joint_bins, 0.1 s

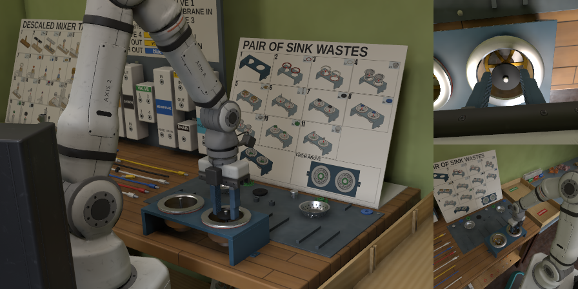R joints 32 12 137 0 31 -8, 353 -184 84, 1 0 -100, -40 -92 0, 40. Torso joints 512. Camera -828 -525 618, 92 27 -29, 27 -96 -5

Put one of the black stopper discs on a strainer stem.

128 129 128 128 127 128 81 128
